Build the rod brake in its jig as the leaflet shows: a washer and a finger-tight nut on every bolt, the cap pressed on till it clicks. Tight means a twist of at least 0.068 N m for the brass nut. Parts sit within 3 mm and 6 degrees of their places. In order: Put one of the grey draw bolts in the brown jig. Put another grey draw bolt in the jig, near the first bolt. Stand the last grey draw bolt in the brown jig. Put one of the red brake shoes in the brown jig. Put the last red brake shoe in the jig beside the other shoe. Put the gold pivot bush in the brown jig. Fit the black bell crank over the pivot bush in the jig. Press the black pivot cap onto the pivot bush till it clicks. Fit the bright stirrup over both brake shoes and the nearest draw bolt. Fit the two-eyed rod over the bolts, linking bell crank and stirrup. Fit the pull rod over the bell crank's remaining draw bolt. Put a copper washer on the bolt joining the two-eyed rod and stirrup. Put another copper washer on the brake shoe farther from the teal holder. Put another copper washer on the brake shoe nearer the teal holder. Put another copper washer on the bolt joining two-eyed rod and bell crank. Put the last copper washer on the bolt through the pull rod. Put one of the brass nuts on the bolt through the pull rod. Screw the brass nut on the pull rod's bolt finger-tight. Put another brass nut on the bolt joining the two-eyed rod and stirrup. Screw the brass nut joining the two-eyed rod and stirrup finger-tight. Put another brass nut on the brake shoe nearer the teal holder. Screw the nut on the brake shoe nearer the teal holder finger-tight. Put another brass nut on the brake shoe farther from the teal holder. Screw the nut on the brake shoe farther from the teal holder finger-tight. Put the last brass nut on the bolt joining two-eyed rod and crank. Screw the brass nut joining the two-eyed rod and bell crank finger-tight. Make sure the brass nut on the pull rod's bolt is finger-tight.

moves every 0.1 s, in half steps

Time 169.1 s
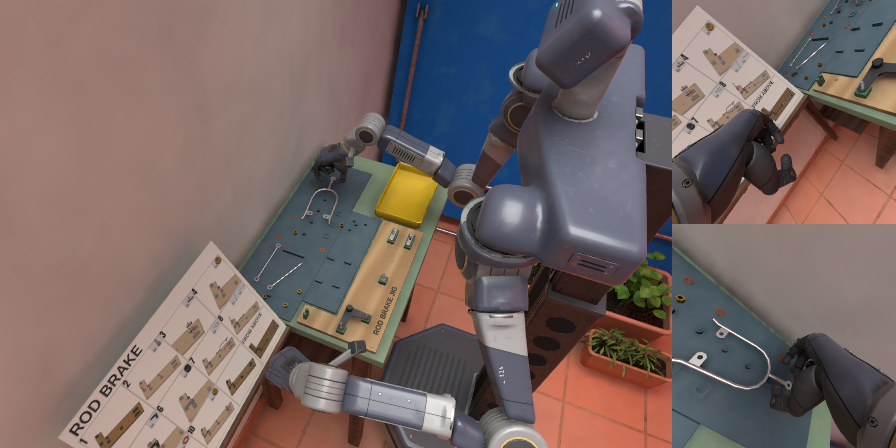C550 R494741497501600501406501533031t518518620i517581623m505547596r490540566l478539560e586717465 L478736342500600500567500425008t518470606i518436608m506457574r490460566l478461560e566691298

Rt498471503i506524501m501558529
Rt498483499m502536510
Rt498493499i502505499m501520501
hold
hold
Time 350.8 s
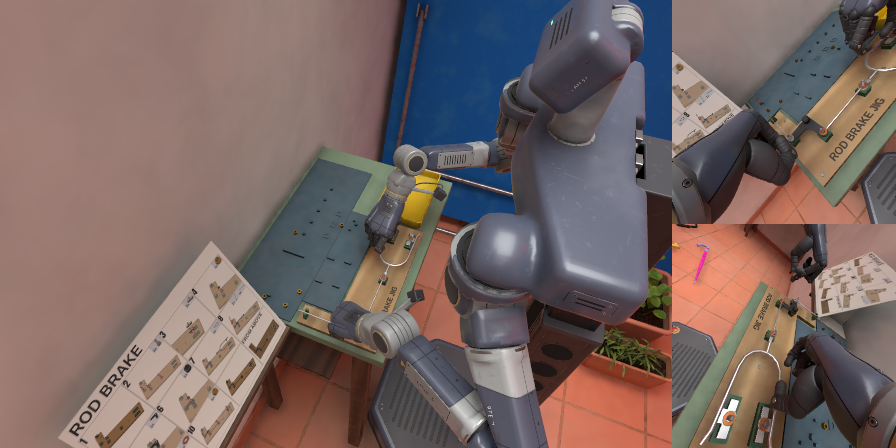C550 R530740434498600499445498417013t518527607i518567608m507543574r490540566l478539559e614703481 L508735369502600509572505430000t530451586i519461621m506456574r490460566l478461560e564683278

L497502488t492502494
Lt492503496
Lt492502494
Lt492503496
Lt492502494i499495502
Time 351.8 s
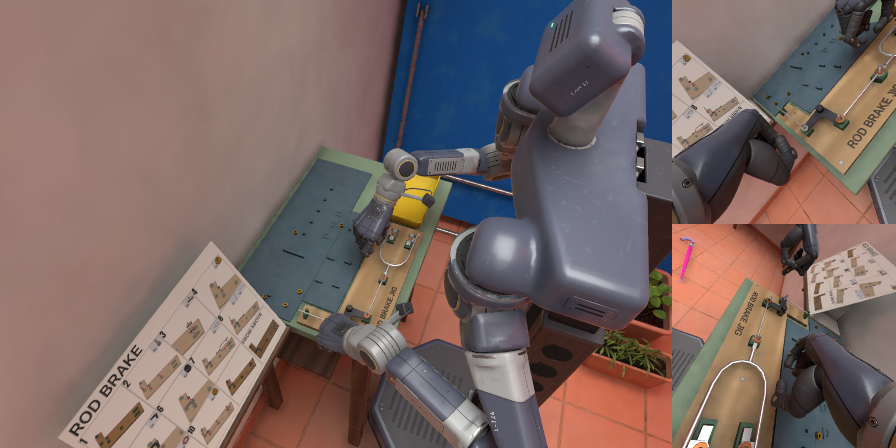C550 R520740430499600500437499422010t518529606i518565608m507543574r490540566l479539559e605708477 L500736361502600507570504429000t530451586i519460621m506456574r490460566l478461560e564682277

R394500467501530502500 L420498425492506501500t492502494e498526516
R391500468501532502500e402504490 L421496427494506502500t492503496e497542528
R388500467501534502500e396488501 L434496437494504502500t492502494e488536523
R384498469500536504500e393478498 L448498450494504502500t492503496e481526517
R384496467500536504500 L464498466t493502495e485522515
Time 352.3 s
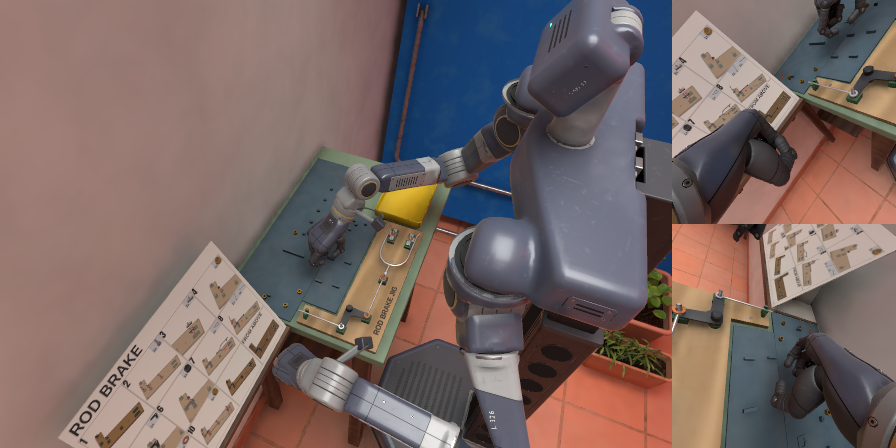C550 R489741421500600500417500445011t518528606i518565608m507543575r490540566l479539560e576707474 L480735343501600501567500425000t529452586i518459622m506456574r490460566l478461560e561690282

R384496467500534504500 L477498477496502502500t492503496e488512507
R381496466500534504500 Lt493502495
R382496468500534504500 L500500496t492502496
R386494468500534504500 Lt493502495
R392496470500532504500 Lt492502496
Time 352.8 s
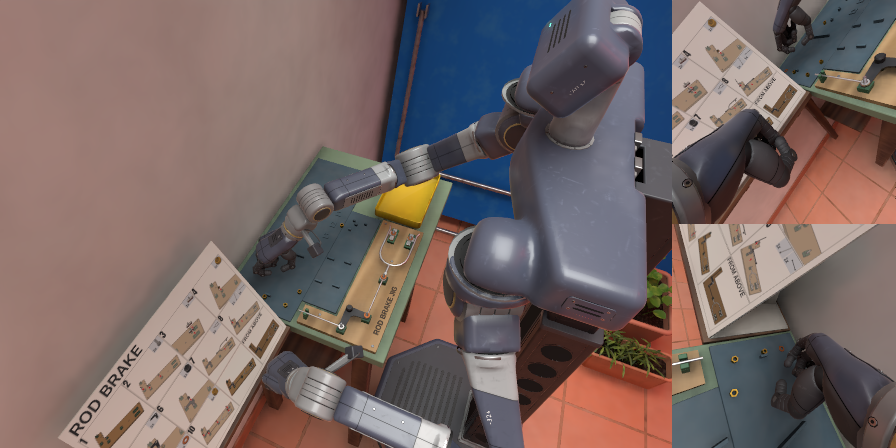C550 R457741412500600500403500474011t518528606i518565608m507543575r490540566l479539560e547696463 L476736339500600500566500425000t527455585i518454624m506456574r490460566l478461560e560691283

R409500476500526504500 Li500498501
R432506483500520504500 Lt499500498
R459512491500512504500 Lt499500498
R480514498
hold
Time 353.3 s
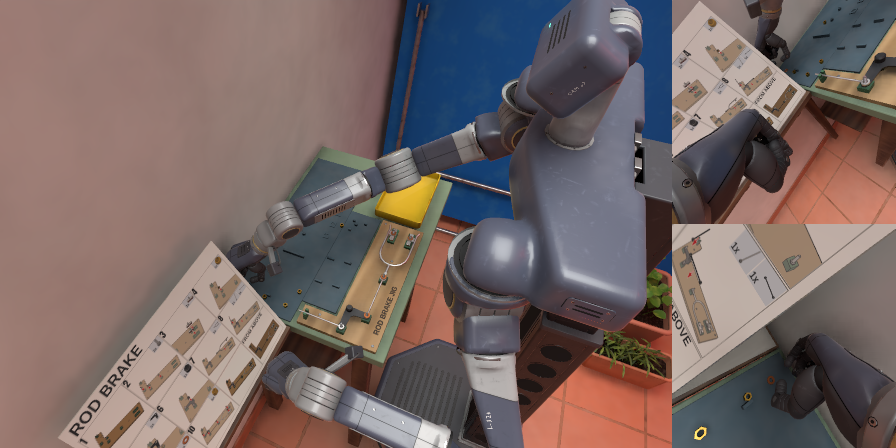C550 R441744407498600500401498489011t518528606i518565608m507543575r490540566l479539560e536688450 L476736339500600500566500425000t521456581i518453624m506456574r490460566l478461560e560691283

R499500503 Lt500499499
hold
hold
R503498501500500500500
hold
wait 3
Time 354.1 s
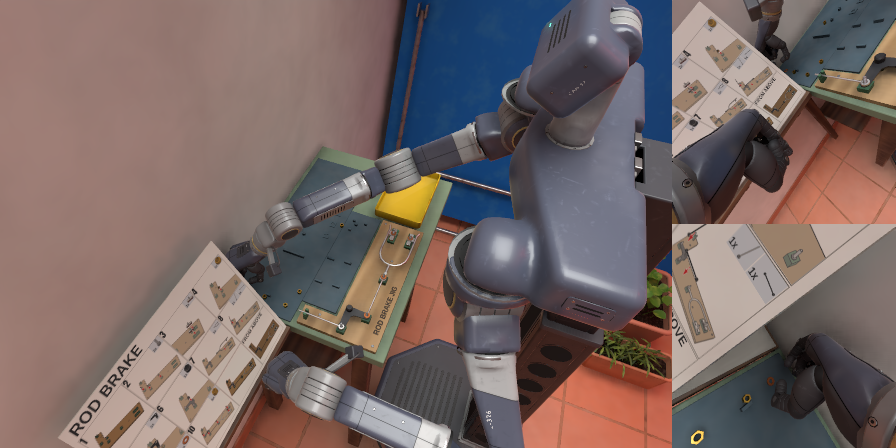C550 R440744407498600500401498489011t518528606i518565608m507543575r490540566l479539560e536688450 L476736339500600500566500425000t521456580i518453624m506456574r490460566l478461560e560691283

R504512500
R506526499
R506534499
R506534499
R504526500
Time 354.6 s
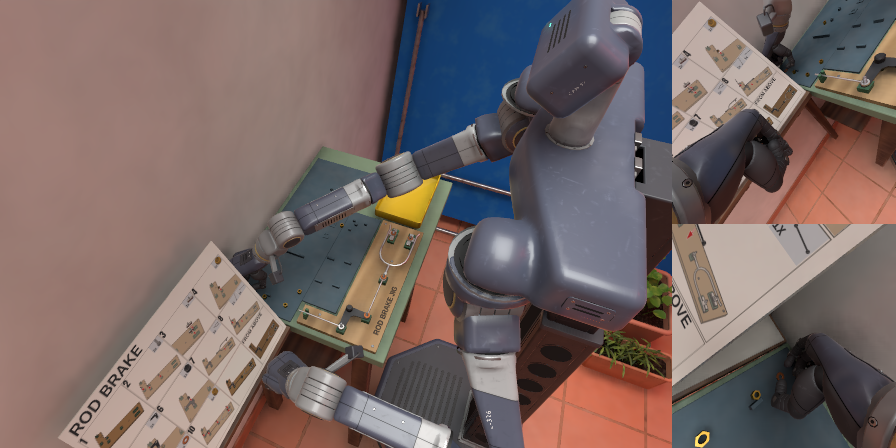C550 R441752407498600500401498489011t518528606i518565608m507543575r490540566l479539560e537690448 L476736339500600500566500425000t521456580i518453624m506456574r490460566l478461560e560691283

R503516501
R503508501
hold
hold
Rt500504500i500496500
Rt500505500i500495500
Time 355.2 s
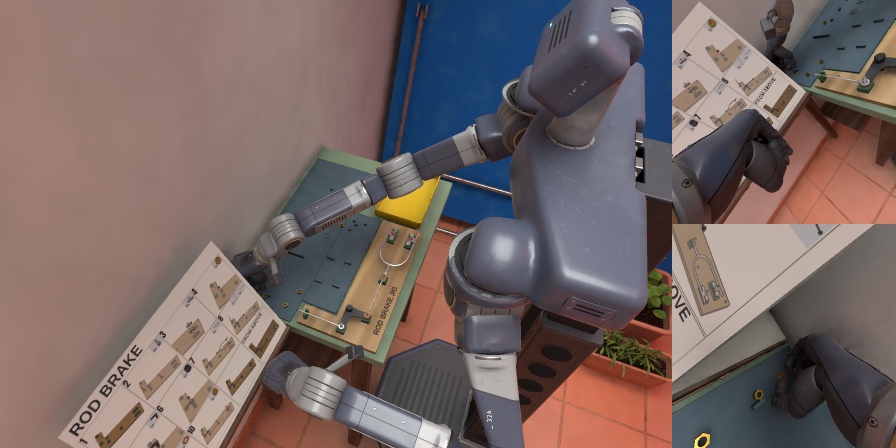C550 R441753407498600500401498489008t518530606i518564608m507543575r490540566l479539560e537690447 L476736339500600500566500425000t521456580i518453624m506456574r490460566l478461560e560691283

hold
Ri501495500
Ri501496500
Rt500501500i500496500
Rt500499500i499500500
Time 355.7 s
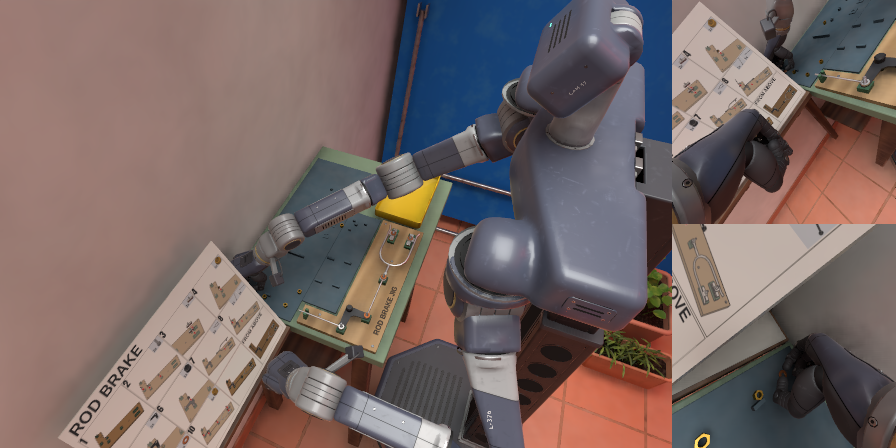C550 R441753407498600500401498489002t517533606i518558608m507543575r490540566l479539560e537690447 L476736339500600500566500425000t521456580i518453624m506456574r490460566l478461560e560691283

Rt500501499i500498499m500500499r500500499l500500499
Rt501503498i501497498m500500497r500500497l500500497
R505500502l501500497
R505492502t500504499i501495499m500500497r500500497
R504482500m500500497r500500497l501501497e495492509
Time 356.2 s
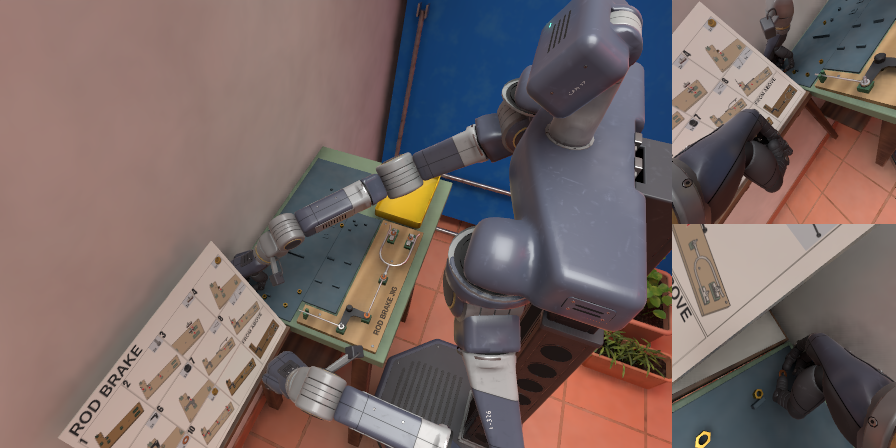C550 R441752407498600500401498489002t518534606i519558608m507543571r490540563l479539557e537690448 L476736339500600500566500425000t521456580i518453624m506456574r490460566l478461560e560691283

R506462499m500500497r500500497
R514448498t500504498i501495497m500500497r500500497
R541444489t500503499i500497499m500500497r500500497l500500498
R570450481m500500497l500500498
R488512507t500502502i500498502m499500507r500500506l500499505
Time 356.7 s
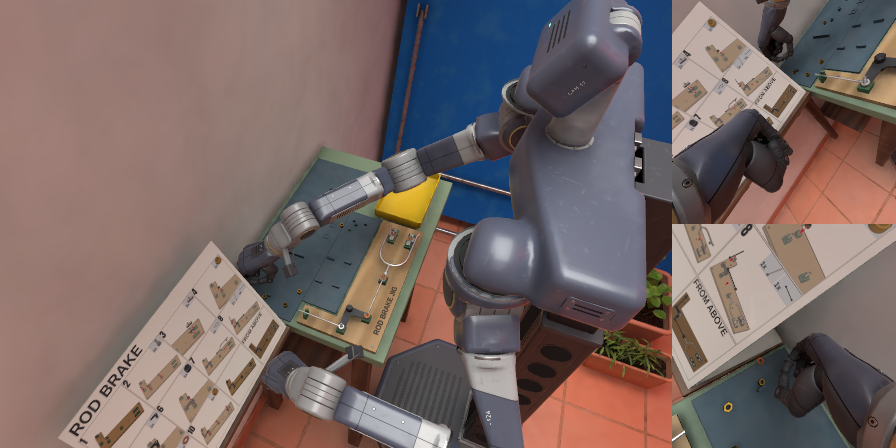C550 R449741404497600500401497489000t518538605i519552606m507543567r490540559l479540553e541693455 L476736339500600500566500425000t521456580i518453624m506456574r490460566l478461560e560691283

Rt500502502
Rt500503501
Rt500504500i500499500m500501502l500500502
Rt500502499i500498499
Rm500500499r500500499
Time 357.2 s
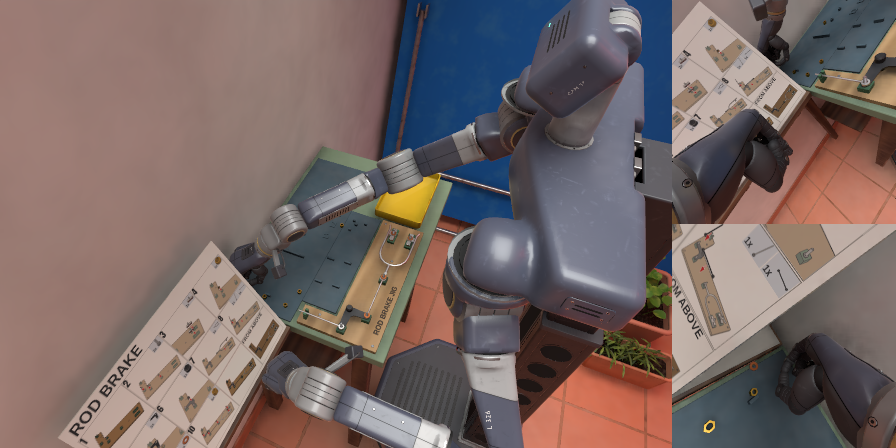C550 R443745406498600500401498489000t518540607i519552608m506543574r490540566l479539559e537690452 L476735339500600500566500425000t521456580i518453624m506456574r490460566l478461560e560691283

Rt500497499i500502499
R500500500t500492501i499509500m500501500r499500500
Rt500489501i498513500m500500501r500500501
hold
hold
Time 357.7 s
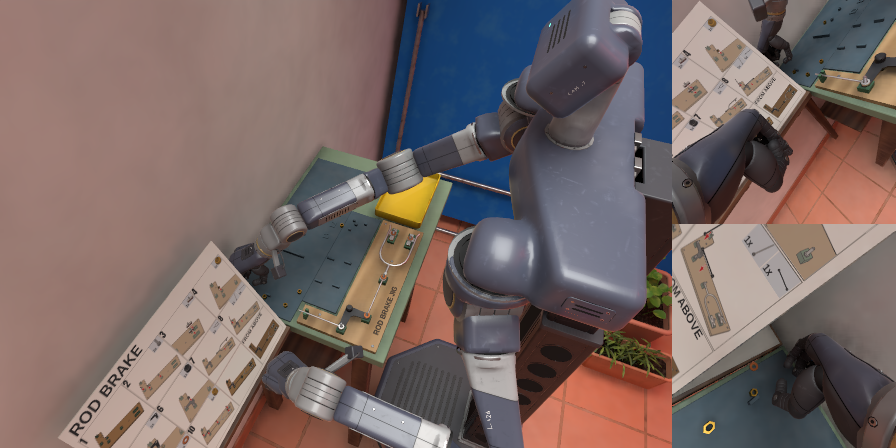C550 R443745406498600500401498489008t517530607i518563608m506543574r490540566l479539559e537690451 L476736339500600500566500425000t521456580i518453624m506456574r490460566l478461560e560691283

Rt500499499
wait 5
Rt501500500i500501501
Rt518509503i499513506m500500509r500500502
Rt538526498i500541509m498518538r499503524l500499510
Rt546544486i505565496m497567549r495536552l495513534
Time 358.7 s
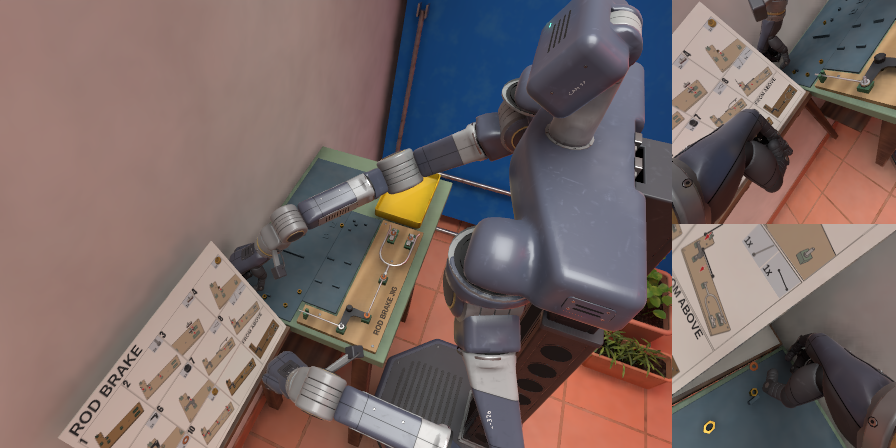C550 R443745406498600500401498489010t535537610i516580615m506544588r490539572l479538561e537690451 L476736339500600500566500425000t521456580i518453624m506456574r490460566l478461560e560691283

Rt531555473i506561484m498599524r492589539l484551543
Rt502553467i509537481m500592489r493596511l478579518
Rt491534476i505512492r497567484l485567496
Rt490516487i502504497m499519488l494528489
Rt497500501i496488511m498500499r498516488l500506496
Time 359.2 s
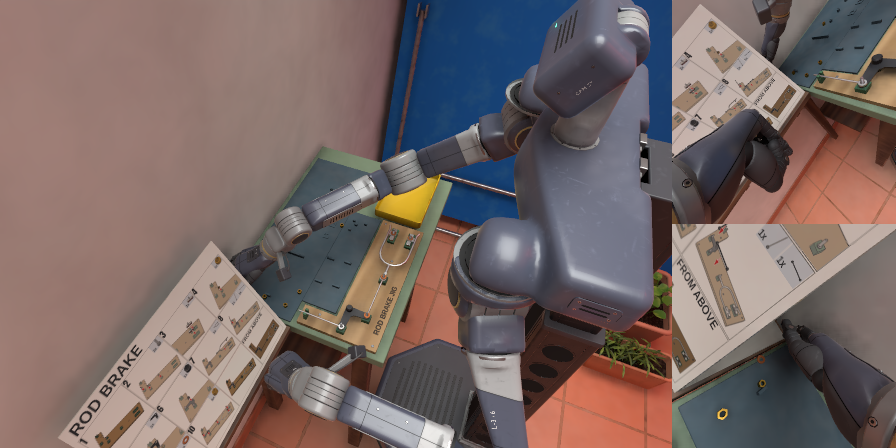C550 R447747405500600500401500489020t560602574i525640601m507635618r485623615l460609597e538691451 L477735339500600500566500425000t521456580i518453624m506456574r490460566l478461560e560691283

Rt497483511i491458525m498456507r499487503l500495502
Rt487468515i492425524m498418483r503439495l507463506
Rt474457508i497421511m501419459r503422462l514437483
Rt468457496i500448500m502454455r504438447l515442460
Rt477472495i501481497r502477456l514470457
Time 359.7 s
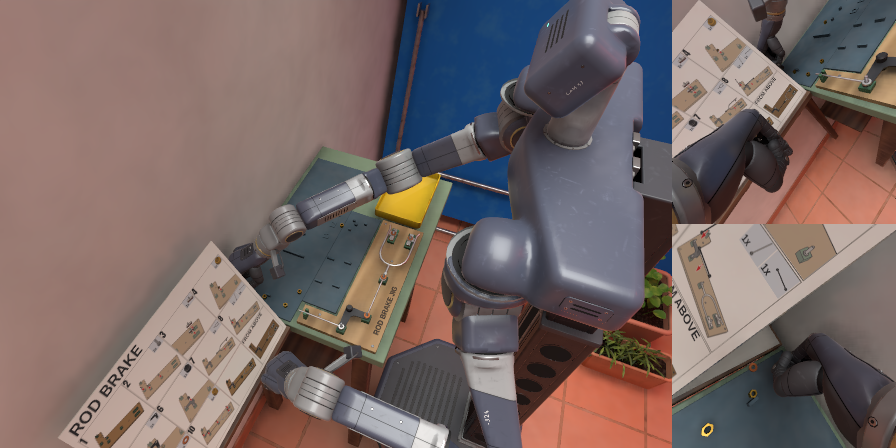C550 R443745406498600500401498489000t530554585i517551626m506544583r489540576l476540575e537690451 L476736339500600500566499425000t521456580i518453624m506456574r490460566l478461560e560691283

Rt488486496i500496499m500497492l506495476
Rt496497498m500499494r501500495l501500493
R503500501499500503500t498498499m500500495l500500498
R506498498492498508500t498498499i500498499
R508498494487498514500t498498498i500498499
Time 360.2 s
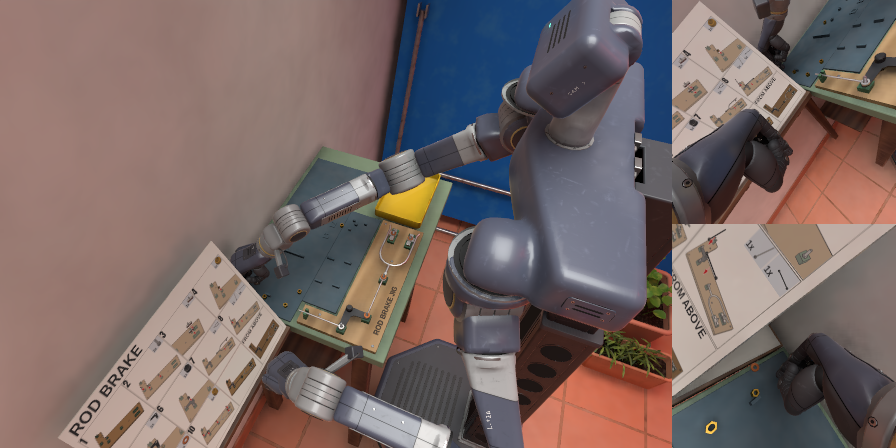C550 R443745406495600498401495488000t522545582i517550625m506543575r490540566l478539560e539692452 L476736339500600500566500425000t521456580i518453624m506456574r490460566l478461560e560691283

R509498492484498518500t499499498
R511498489483496520500i500499500
R511498489481496521500
R511498489481496521500
R511498489481496521500
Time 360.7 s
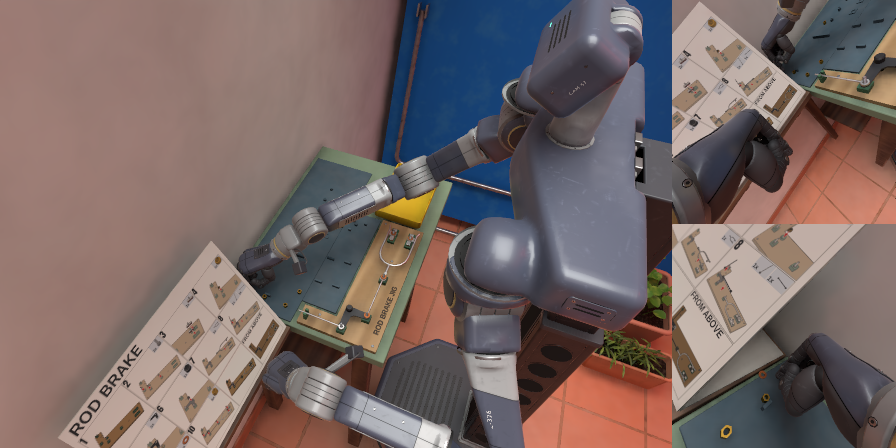C550 R445744401475595479405473488000t521544580i517548625m506543575r490540566l478539560e549700456 L476736339500600500566500425000t521456580i518453624m506456574r490460566l478461560e560691283

R511498489483496520500e532522508
R509502490483498520500
R505504487486498517500
R503510486489498511500
R502510488
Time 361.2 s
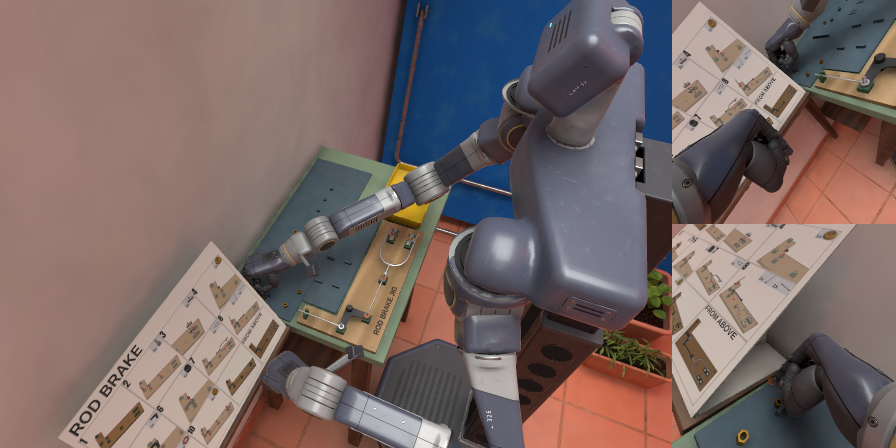C550 R445746397463587467410458490000t521544580i517548625m506543575r490540566l478539560e556705456 L476736339500600500566500425000t521456580i518453624m506456574r490460566l478461560e560691283

R502506495
hold
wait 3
R502498499
R500496500
hold
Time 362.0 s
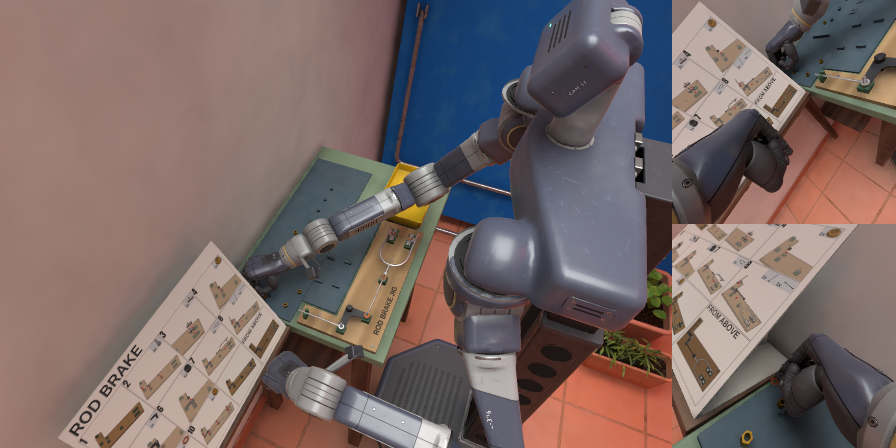C550 R445746397463587467410458490000t521544580i517548625m506543575r490540566l478539560e556706455 L476736339500600500566500425000t521456580i518453624m506456574r490460566l478461560e560691283

hold
R503504501498498501500
R501508502
R499508503
R502508499
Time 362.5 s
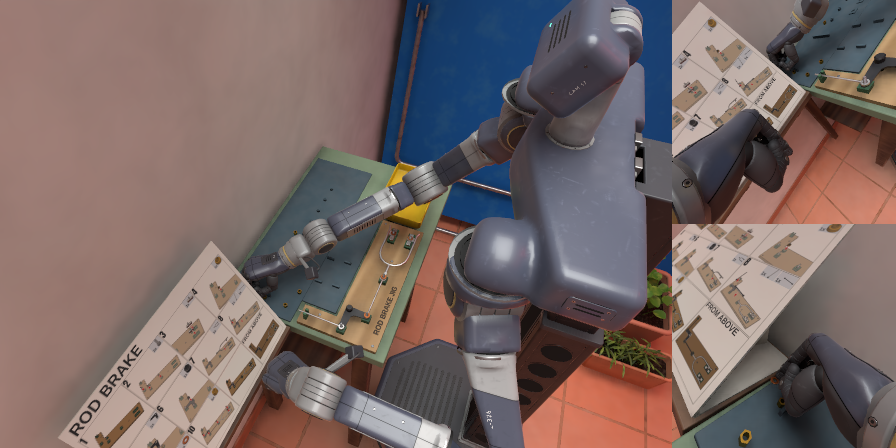C550 R445747397463586466410457490000t521544580i517548625m506543575r490540566l478539560e555705456 L476736339500600500566500425000t521456580i518453624m506456574r490460566l478461560e560691283

R502506499
R503504501
R503502501
hold
R503502501
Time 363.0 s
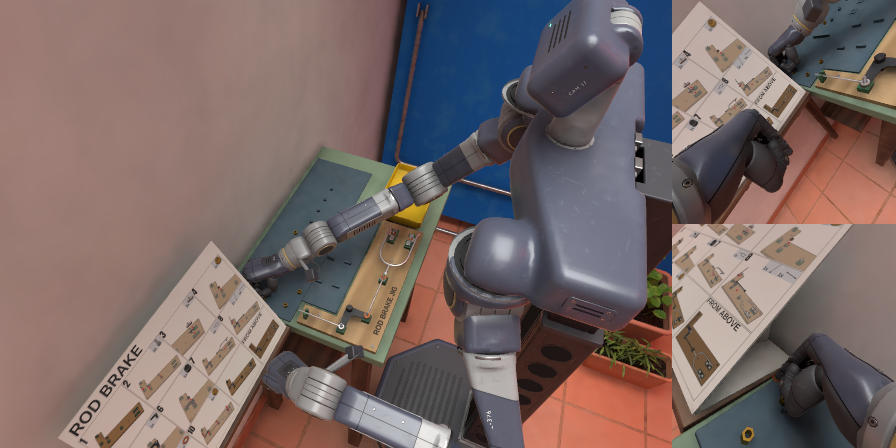C550 R445749397463586466410457490000t521544580i517548625m506543575r490540566l478539560e555705455 L476736339500600500566500425000t521456580i518453624m506456574r490460566l478461560e560691283

hold
hold
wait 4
R503500503
R504500505
hold
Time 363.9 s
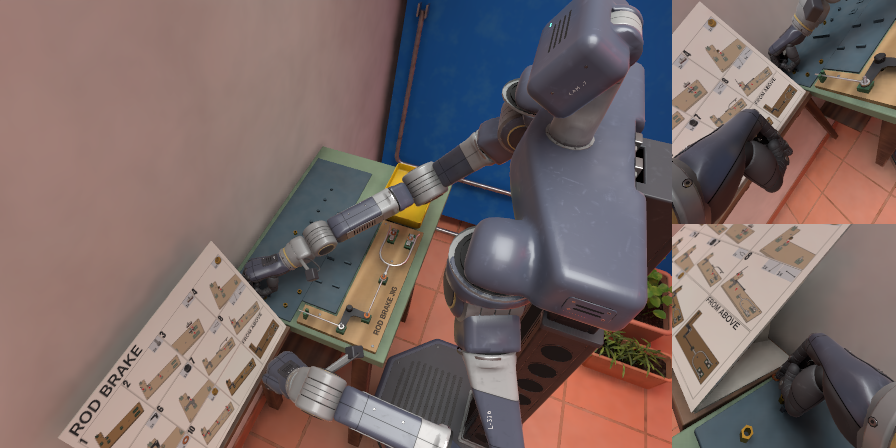C550 R445749397463586466410457490000t521544580i517548625m506543575r490540566l478539560e555705456 L476736339500600500566500425000t521456580i518453624m506456574r490460566l478461560e560691283

R504500505
hold
hold
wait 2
R503496501
hold
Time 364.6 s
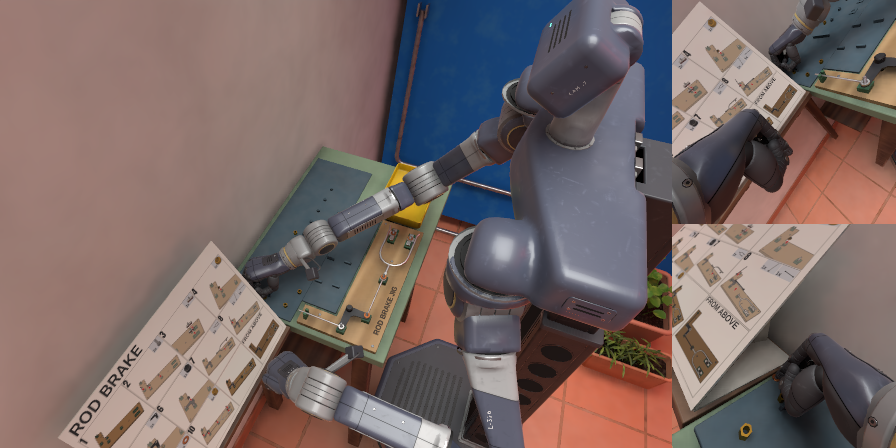C550 R445749398463586466410457490000t521544580i517548625m506543575r490540566l478539560e555705456 L476736339500600500566500425000t521456580i518453624m506456574r490460566l478461560e560691283

R504496498
R502496495
hold
R502500499
hold
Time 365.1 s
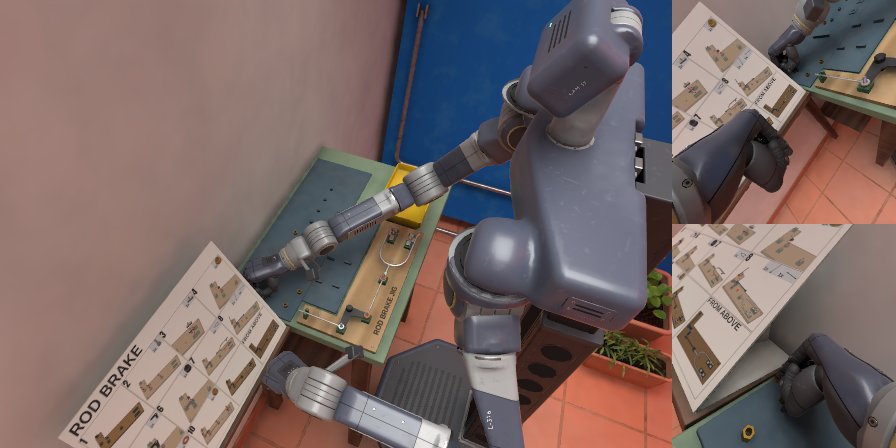C550 R445749397463586466410457490000t521544580i517548625m506543575r490540566l478539560e555705455 L476736339500600500566500425000t521456580i518453624m506456574r490460566l478461560e560691283

R504502500
hold
R503502501
R502502504
R502502506
R503502507
